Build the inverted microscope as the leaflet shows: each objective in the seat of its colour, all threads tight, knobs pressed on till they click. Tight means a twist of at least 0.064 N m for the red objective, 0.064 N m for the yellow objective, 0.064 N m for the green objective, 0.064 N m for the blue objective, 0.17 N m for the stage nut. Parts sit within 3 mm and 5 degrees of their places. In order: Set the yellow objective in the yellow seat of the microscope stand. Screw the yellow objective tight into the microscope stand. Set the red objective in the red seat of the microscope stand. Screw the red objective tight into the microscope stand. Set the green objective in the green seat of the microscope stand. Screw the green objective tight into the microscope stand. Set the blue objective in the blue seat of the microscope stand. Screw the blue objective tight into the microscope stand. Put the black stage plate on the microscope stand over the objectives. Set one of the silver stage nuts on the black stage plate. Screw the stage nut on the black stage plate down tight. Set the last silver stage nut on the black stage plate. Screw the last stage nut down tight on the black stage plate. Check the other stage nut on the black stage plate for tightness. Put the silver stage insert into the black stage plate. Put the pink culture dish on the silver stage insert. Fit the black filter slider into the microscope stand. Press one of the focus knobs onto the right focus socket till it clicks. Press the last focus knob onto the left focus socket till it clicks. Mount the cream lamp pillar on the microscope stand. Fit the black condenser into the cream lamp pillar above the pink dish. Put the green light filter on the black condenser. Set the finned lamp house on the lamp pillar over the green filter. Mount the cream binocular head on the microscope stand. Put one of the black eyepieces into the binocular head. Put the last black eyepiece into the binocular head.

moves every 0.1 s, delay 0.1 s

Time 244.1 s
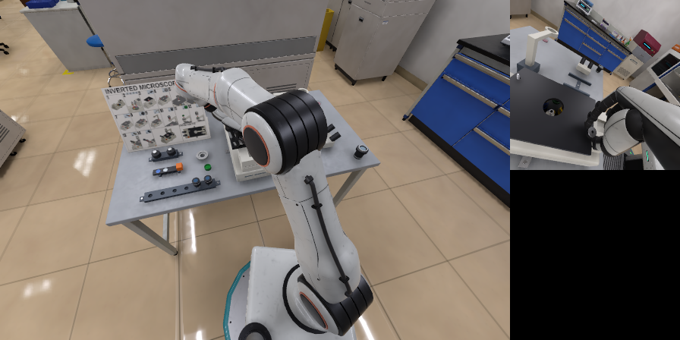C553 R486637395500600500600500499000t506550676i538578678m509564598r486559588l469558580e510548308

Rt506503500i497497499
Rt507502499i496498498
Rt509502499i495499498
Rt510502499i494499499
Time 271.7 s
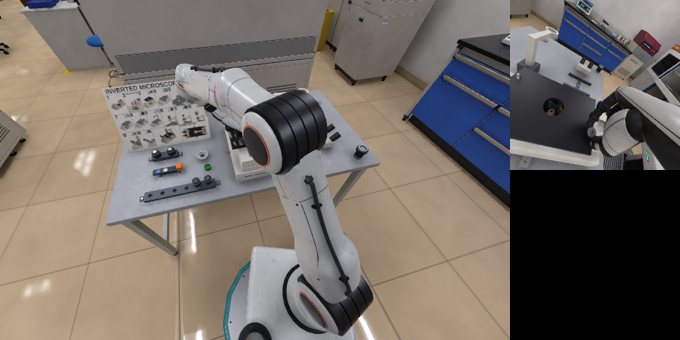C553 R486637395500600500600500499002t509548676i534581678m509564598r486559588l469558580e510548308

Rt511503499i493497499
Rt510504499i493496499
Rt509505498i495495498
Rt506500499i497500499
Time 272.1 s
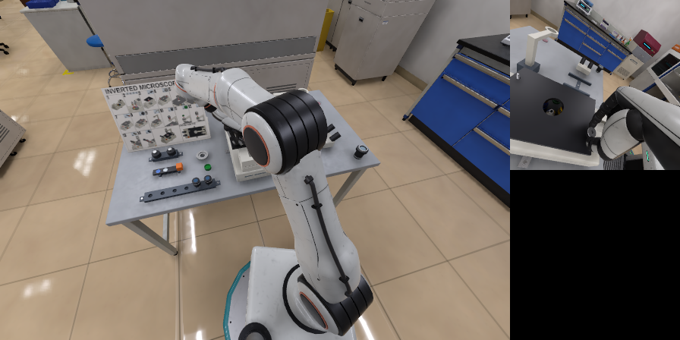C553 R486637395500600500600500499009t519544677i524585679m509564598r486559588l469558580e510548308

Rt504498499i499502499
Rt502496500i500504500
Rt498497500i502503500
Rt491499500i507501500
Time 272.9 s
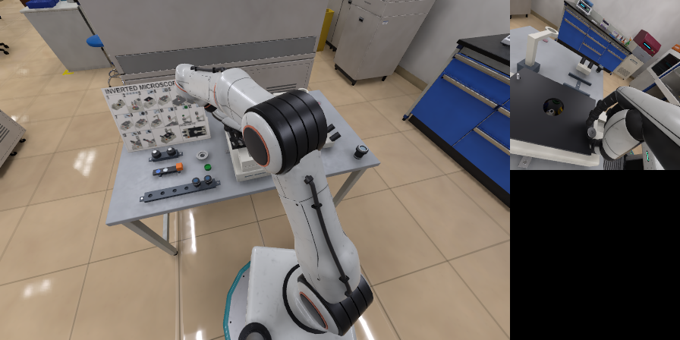C553 R486637395500600500600500499005t504547676i540582678m509564598r486559588l469558580e510548308

Rt504507500i497493499
Rt506506500i496493499
Rt506504499i497496499
Ri497497499
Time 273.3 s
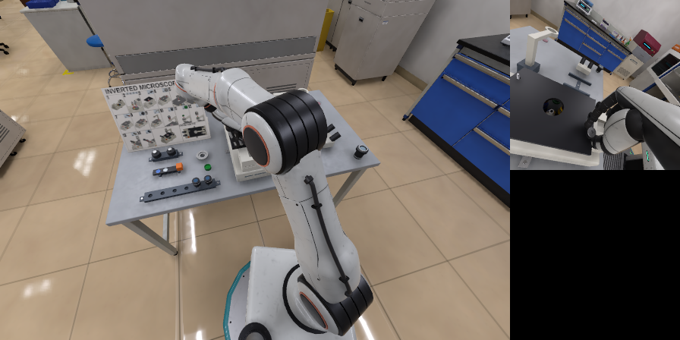C553 R486637395500600500600500499000t506551677i538578678m509564598r486559588l469558580e510548308

Rt507502499i496498498
Rt509502499i495499498
Rt510502499i493499498
Rt511502499i493498499
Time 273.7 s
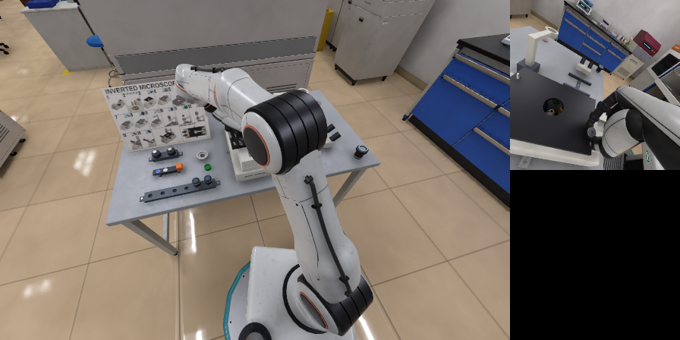C553 R486637395500600500600500499004t510547676i534581678m509564598r486559588l469558580e510548308

Rt511503499i493497499
Rt510504499i494496499
Rt508505499
Rt504499500i498501500
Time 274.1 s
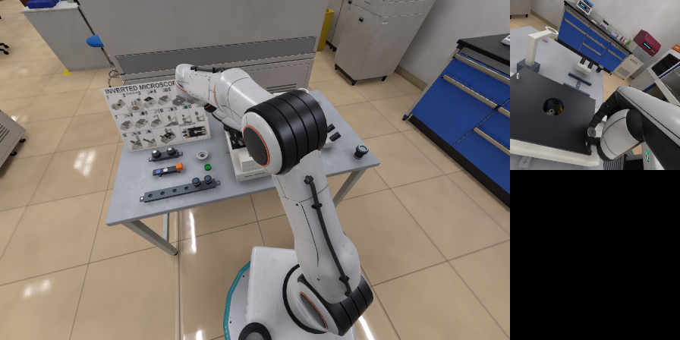C553 R486637395500600500600500499009t521544677i523585678m509564598r486559588l469558580e510548308

Rt502496499i499504499
Rt500496499i500504499
Rt495498500i505502500
Rt488502500i512498500
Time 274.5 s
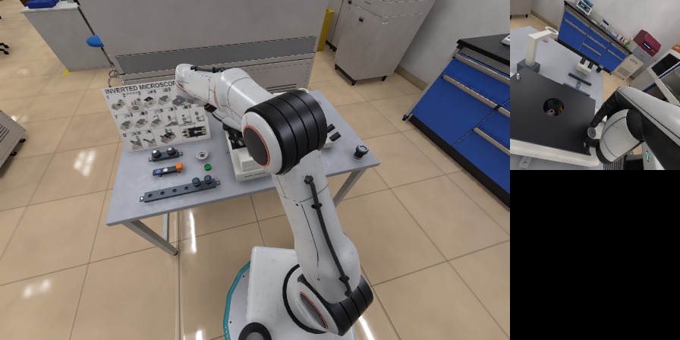C553 R486637395500600500600500499015t521540676i524589678m509564598r486559588l469558580e510548308

Rt484507500i515494500
Rt486508500i512492500
Rt494508500i504493500
Rt502507500i498493499
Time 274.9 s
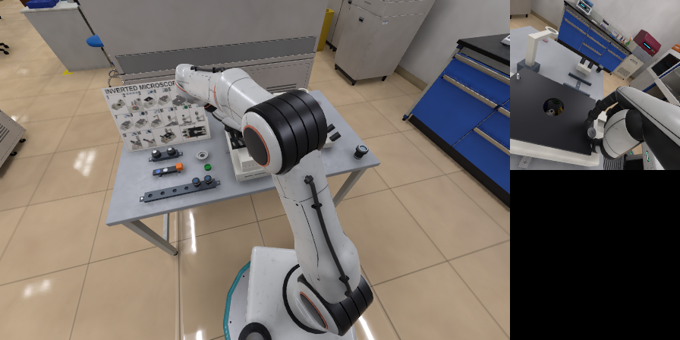C553 R486637395500600500600500499003t504548676i540581678m509564598r486559588l469558580e510548308

Rt506507500i496493499
Rt506505500i496495499
Rt506504500i497497499
Rt507503499i496498498
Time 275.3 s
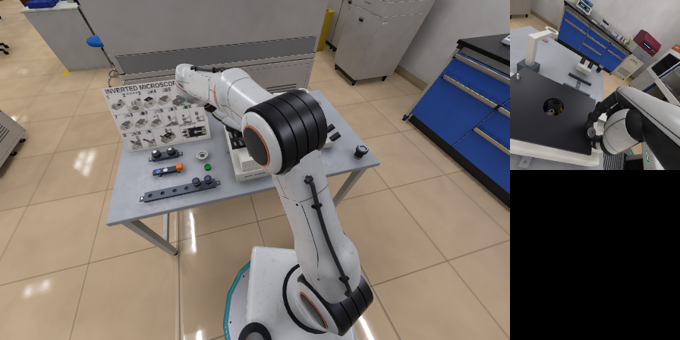C553 R486637395500600500600500499000t506550677i537578678m509564598r486559588l469558580e510548308

Rt508502499i495498498
Rt509501499i494498499
Rt510502499i493498499
Rt511503499i493497499
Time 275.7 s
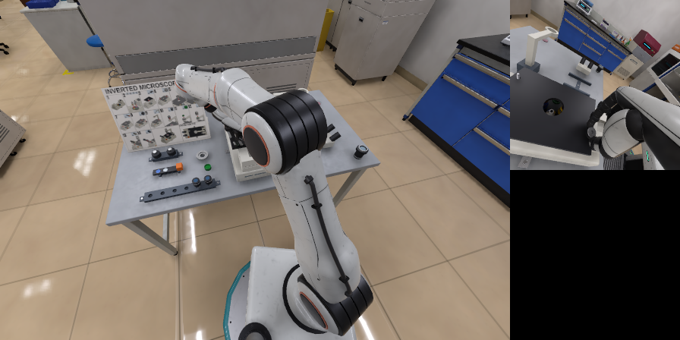C553 R486637395500600500600500499005t511547676i532582678m509564598r486559588l469558580e510548308

Rt511504499i494496498
Ri495495498
Rt505500499i497500499
Rt503498499i499503499
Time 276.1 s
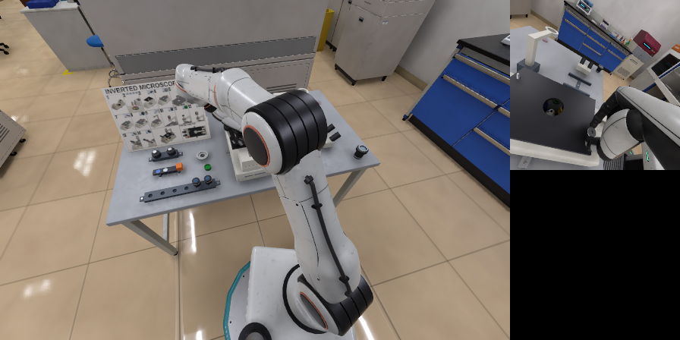C553 R486637395500600500600500499010t521543677i523585678m509564598r486559588l469558580e510548308

Rt502496500i500504500
Rt497497500i503503500
Rt490500500i509500500
Rt485505500i514496500
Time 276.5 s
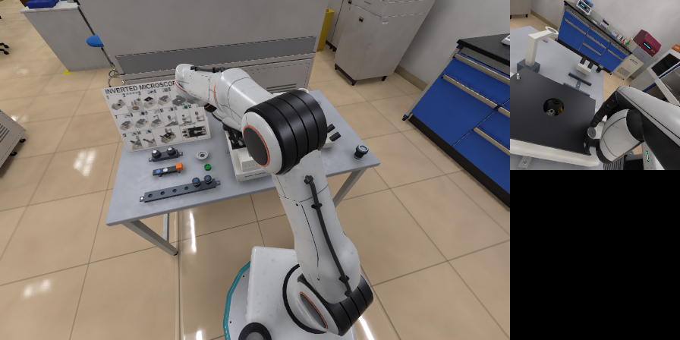C553 R486637395500600500600500499014t518540676i527588678m509564598r486559588l469558580e510548308

Rt485508500i514493500
Rt492508500i508492500
Rt499508499i501493499
Rt504507500i496493499
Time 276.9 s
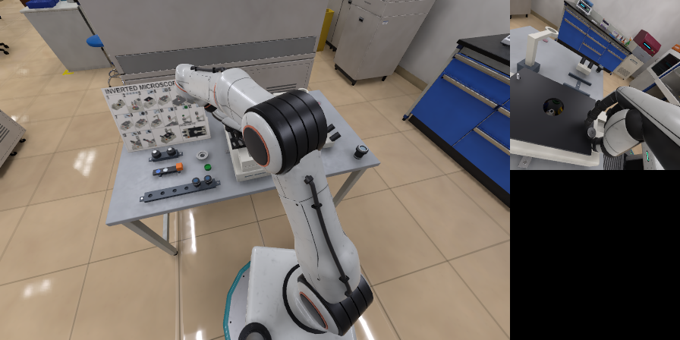C553 R486637395500600500600500499001t505549676i540580678m509564598r486559588l469558580e510548308

Rt505506500i495494499
Rt506504500i497496499
Rt507503500i497497499
Rt508502499i496498498
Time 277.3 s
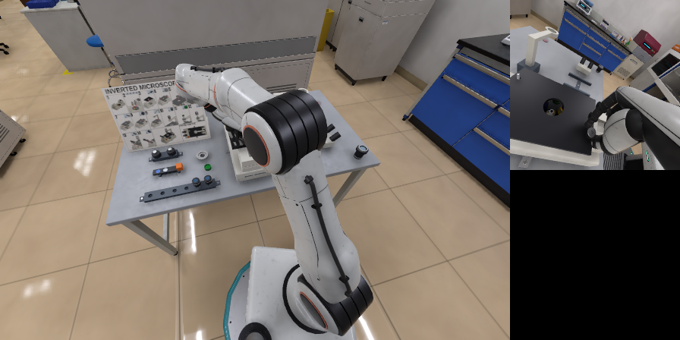C553 R486637395500600500600500499000t506550677i537578678m509564598r486559588l469558580e510548308

Rt509501499i494499499
Rt510502498i493499498
Rt511503499i493498499
Rt510504499i493497498
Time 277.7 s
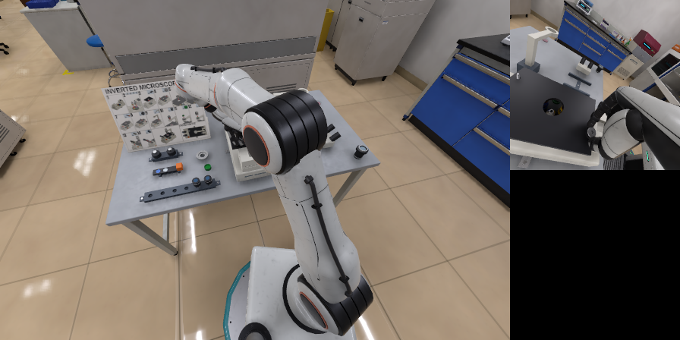C553 R486637395500600500600500499006t513546676i530583678m509564598r486559588l469558580e510548308

Rt509505499i494496499
Rt507506498i496495498
Rt504499499i498501499
Rt502496499i500504499
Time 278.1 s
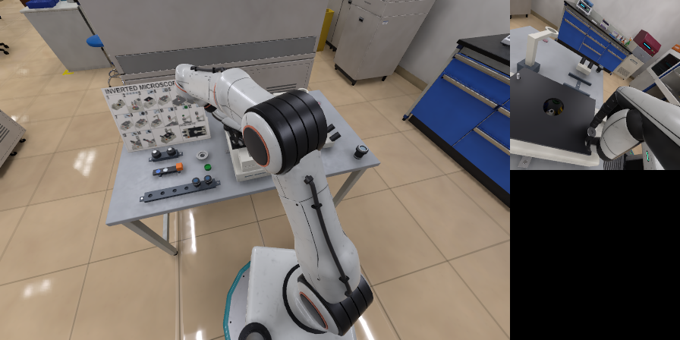C553 R486637395500600500600500499010t521543676i522585678m509564598r486559588l469558580e510548308

Rt500496500i502504500
Rt494498500i507502500
Rt487503500i513497500
Rt484507500i515493500
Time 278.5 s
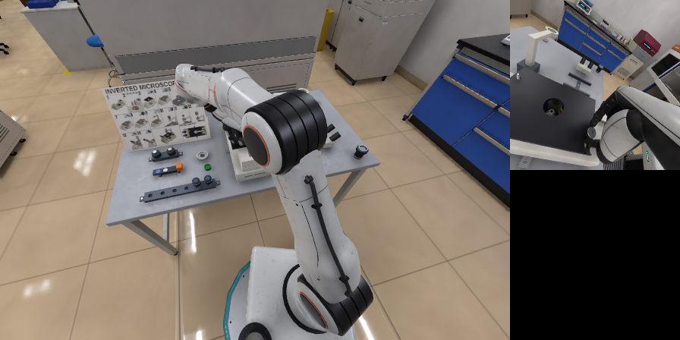C553 R486637395500600500600500499014t515541676i531588678m509564598r486559588l469558580e510548308

Rt488509500i510492500
Rt496508500i503493500
Rt502507500i497493499
Rt505507500i495493499
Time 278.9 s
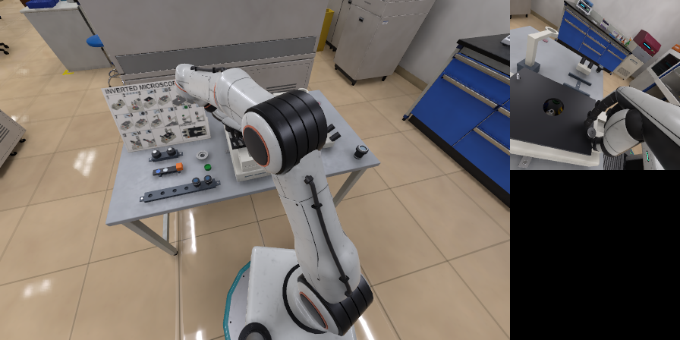C553 R486637395500600500600500499000t505550676i539578678m509564598r486559588l469558580e510548308

Rt506504500i496496499
Ri497497499
Rt507502499i496498498
Rt508502499i495498498
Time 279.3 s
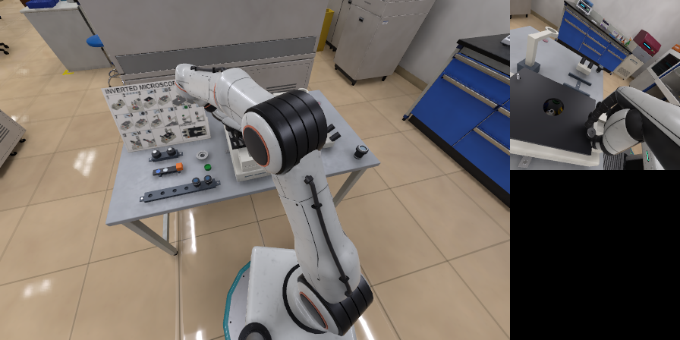C553 R486637395500600500600500499001t507549677i536579678m509564598r486559588l469558580e510548308

Rt510501499i494499499
Rt510502499i493498499
Rt511503499i493497499
Rt510504498i494496498
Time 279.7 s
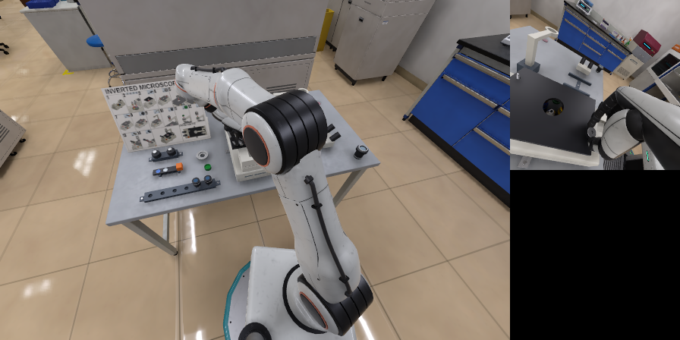C553 R486637395500600500600500499008t515544677i527584679m509564598r486559588l469558580e510548308

Rt509506498i496495498
Rt504500499i497501499
Rt502497500i499503500
Rt501496500i500504500
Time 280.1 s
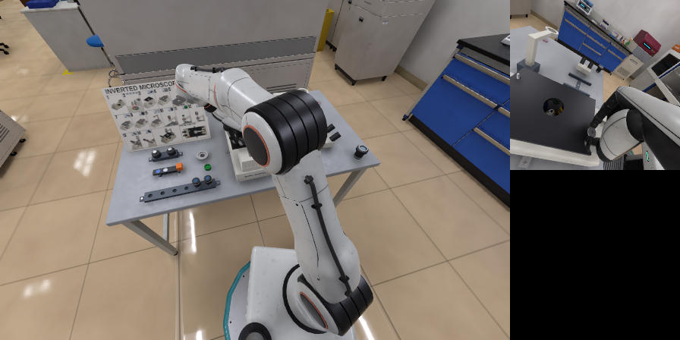C553 R486637395500600500600500499011t522542676i522586678m509564598r486559588l469558580e510548308

Rt496498500i504503500
Rt489501500i510500500
Rt484506500i515495500
Rt486508500i514492500
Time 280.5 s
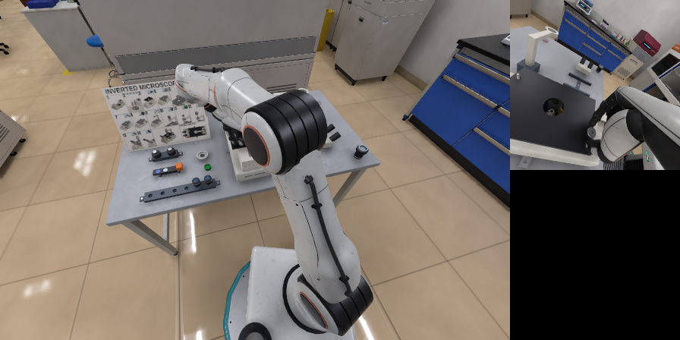C553 R486637395500600500600500499012t511542676i533587678m509564598r486559588l469558580e510548308

Rt493508500i506492500
Rt501507500i500493499
Rt505507499i495493498
Rt506505500i496495499
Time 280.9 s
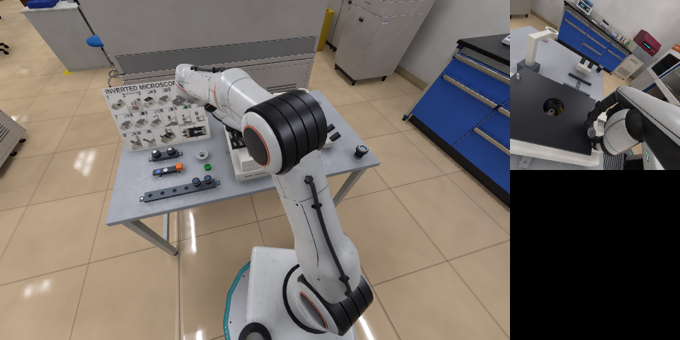C553 R486637395500600500600500499000t505550676i539578678m509564598r486559588l469558580e510548308

Rt506504500
Rt507503500i497497499
Rt508502499i495498498
Rt509501499i494499498
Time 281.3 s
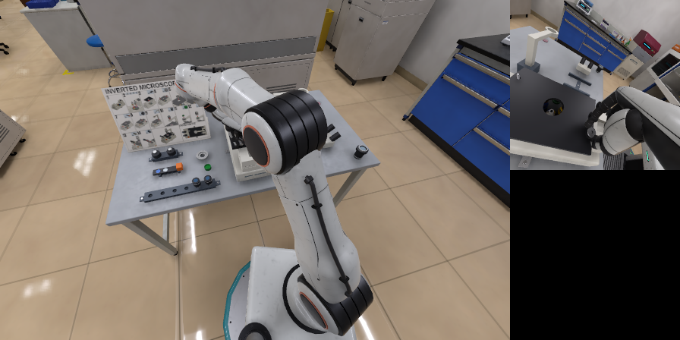C553 R486637395500600500600500499001t508549677i536579678m509564598r486559588l469558580e510548308

Rt510502499i493499499
Rt511503499i493498499
Rt511504499i493497499
Rt510505498i495496498
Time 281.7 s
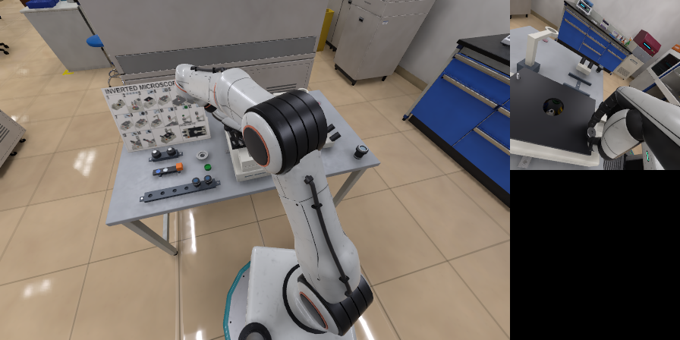C553 R486637395500600500600500499008t515545677i527584678m509564598r486559588l469558580e510548308

Rt506500499i496500499
Rt504498499i498502499
Rt502496500i499504500
Rt499497500i502503500
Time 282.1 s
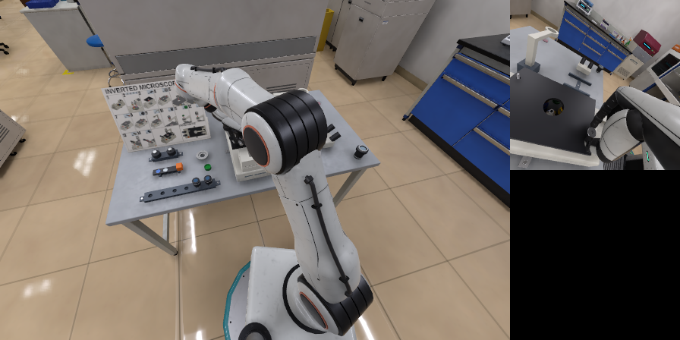C553 R486637395500600500600500499012t522542676i522586678m509564598r486559588l469558580e510548308

Rt492499500i508501500
Rt486504500i514497500
Rt484508500i515493500
Rt490509500i509492500
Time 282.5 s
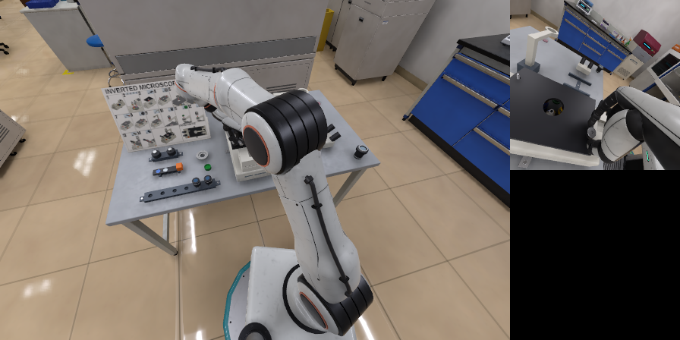C553 R486637395500600500600500499009t508544676i537585678m509564598r486559588l469558580e510548308

Rt498508500i502493500
Rt504507500i497493499
Rt505506499i495493498
Rt505504500i496496499
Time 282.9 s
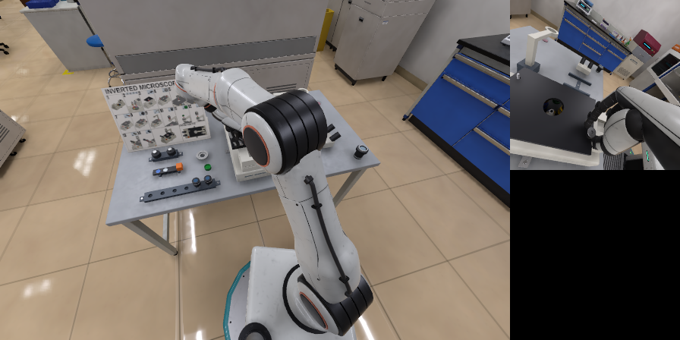C553 R486637395500600500600500499000t506551676i538578678m509564598r486559588l469558580e510548308

Rt506503500
Rt507502500i496498499
Rt509502499i495498498
Rt510501499i493499498
Rt512502499i493498498
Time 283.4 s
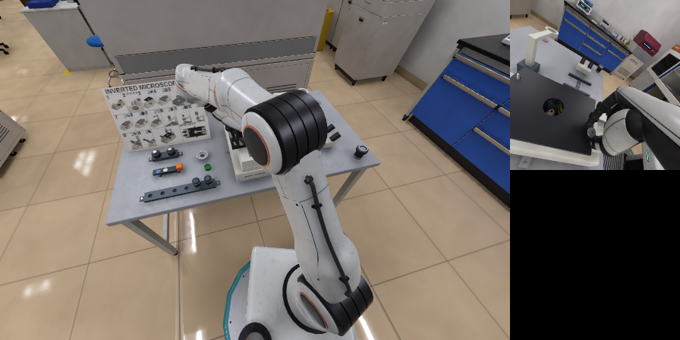C553 R486637395500600500600500499003t509548676i533581678m509564598r486559588l469558580e510548308

Rt512503499i493497499
Rt511504499i494496499
Rt509505498i495495498
Rt505499499i497501499
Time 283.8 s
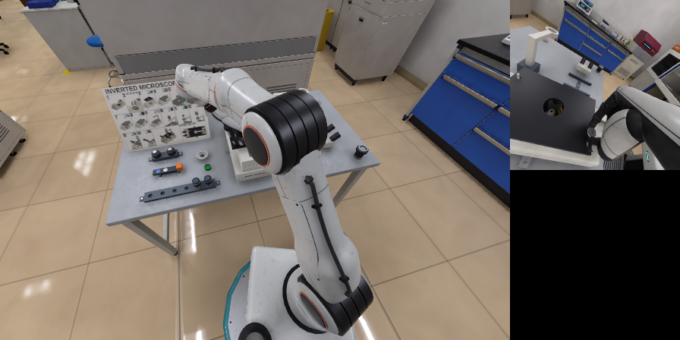C553 R486637395500600500600500499009t518544677i524585679m509564598r486559588l469558580e510548308

Rt503497499i499504499
Rt501496500i501504500
Rt495498500i506502500
Rt488502500i512498500
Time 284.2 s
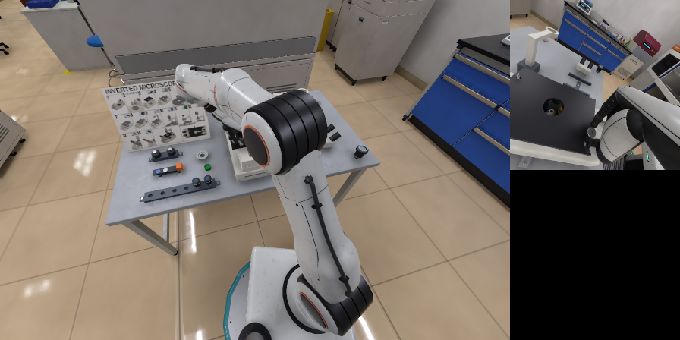C553 R486637395500600500600500499014t522540676i523589678m509564598r486559588l469558580e510548308

Rt484507500i515494500
Rt487508500i512493500
Rt495508500i505493500
Rt501507500i498493499
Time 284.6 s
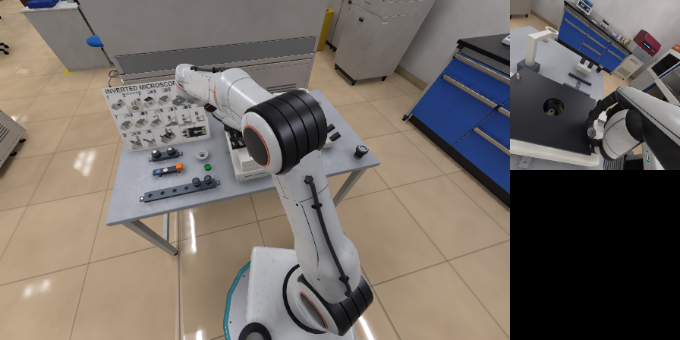C553 R486637395500600500600500499005t505547676i540582678m509564598r486559588l469558580e510548308

Rt505507500i495492499
Rt506505500i496495499
Rt506503500i497497499
Rt506502499i496498498
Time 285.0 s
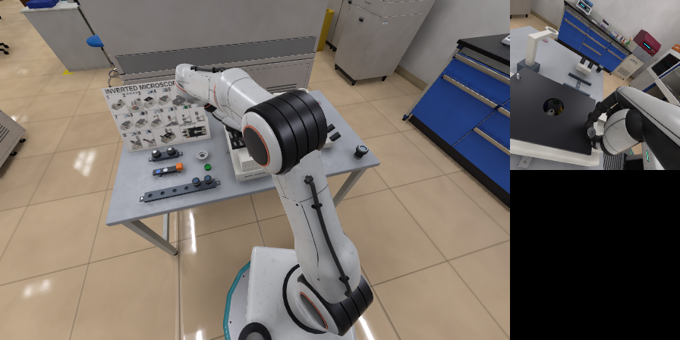C553 R486637395500600500600500499000t506551676i537578678m509564598r486559588l469558580e510548308

Rt508502499i495499498
Rt510501499i494499498
Rt512501500i493498499
Rt513501500i493497499
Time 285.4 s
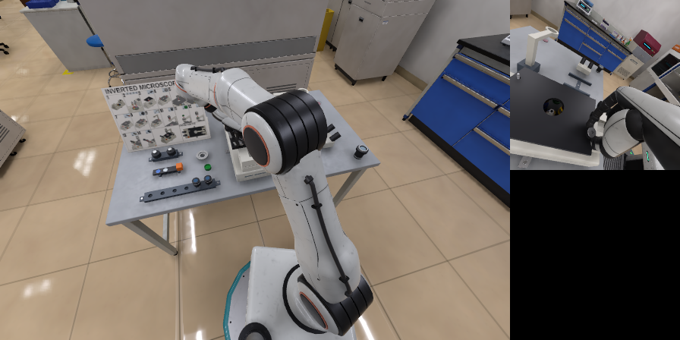C553 R487637395500600500600500499004t509548676i532582678m509564598r486559588l469558580e510548308

Rt512503499i494496499
Rt509505498i495495498
hold
Rt505502499i499498499
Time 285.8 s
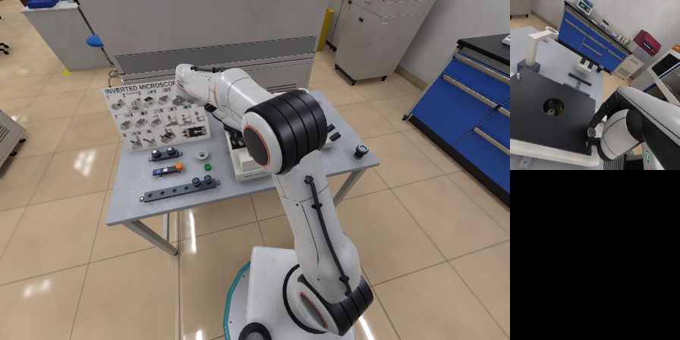C553 R486637395500600500600500499009t519543676i523585678m509564598r486559588l469558580e510548308

Rt503498500i500503500
Rt502496500i500504500
hold
hold
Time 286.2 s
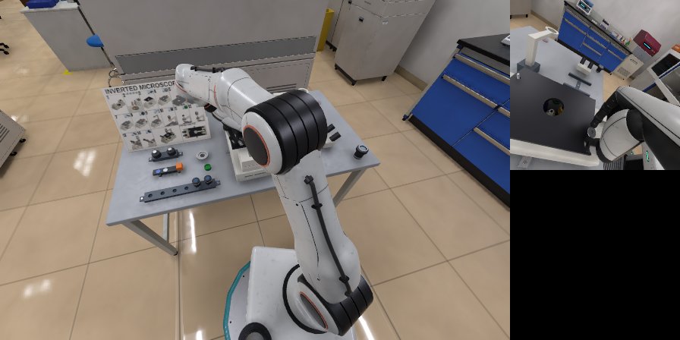C553 R486637395500600500600500499014t522540676i523588678m509564598r486559588l469558580e510548308

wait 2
Rm500500501
Rt499502501i499502500m499500503r500498504l500499502
Rr500497505l501498504
Rt499500500i499504500m499500503l501498504
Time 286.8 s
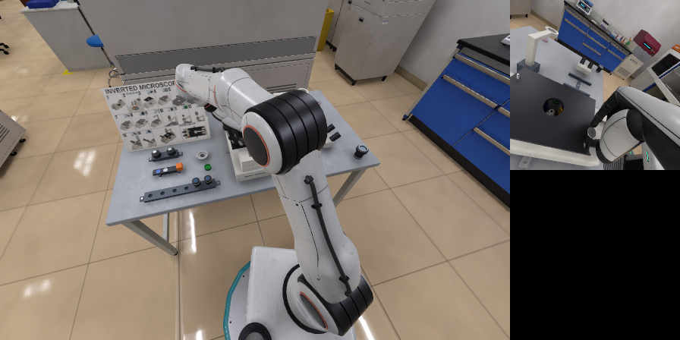C553 R486637395500600500600500499015t522541677i522591678m509564601r486557591l470557582e510548308

R501492499m500500503r499500502
R501483499
R506475499m500499502
R513473500500501501500
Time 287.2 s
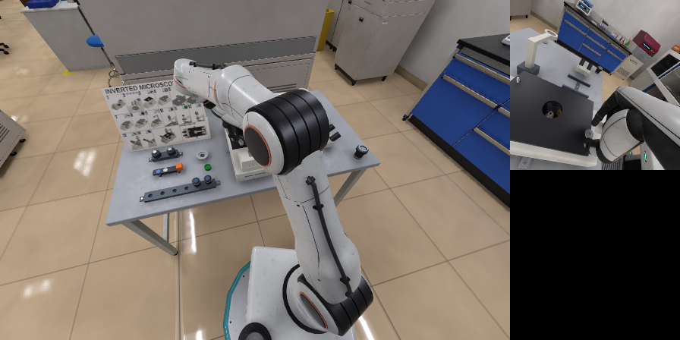C553 R487631395500600500600500499017t521540676i522593678m509563604r486557593l470556584e512547307

R528474502500503500500m500499501
R545477503500506500500m500499501
R557481505500510500500
R563483505500513500500
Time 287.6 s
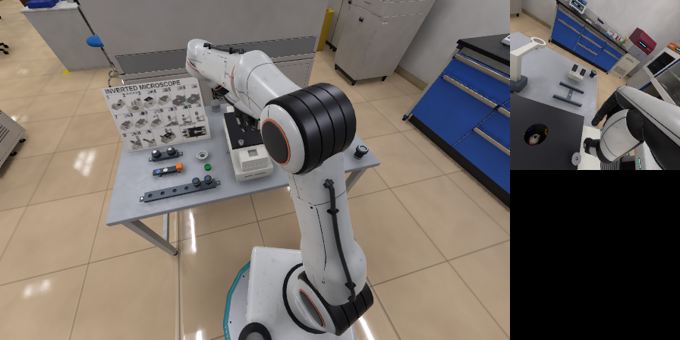C553 R504621397499600501599501490016t521540676i522593678m509562606r486557593l470556584e520543304

R566488505499515499500
R567491505499516499500
R566494505500516499500
R568496505500516499500
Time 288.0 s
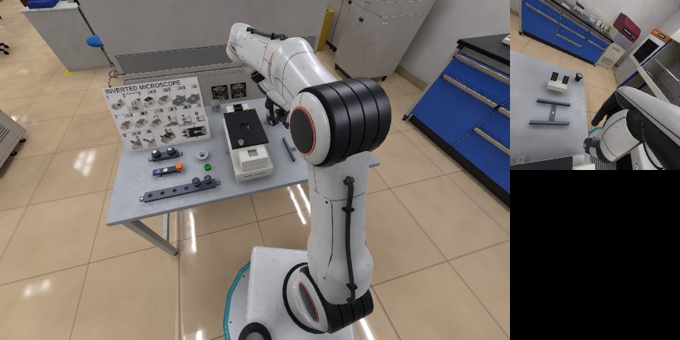C553 R529617399499600500595501470016t521540676i522593678m509562606r486557593l470556584e527542306

R566500505500514499500m499500500
R565503505500513498500
R554507504500509498500
R541510503500505499500i501500500
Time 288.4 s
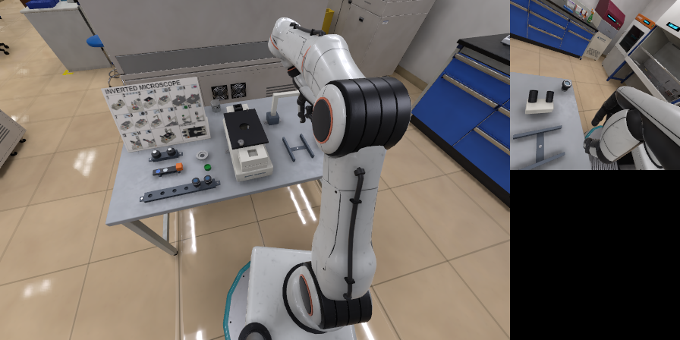C553 R556618401499600501587501451016t521540676i522593678m508562606r486557593l470556584e535543310

R525510501500502499500
R513509500
R504506500m499500500
R501504500
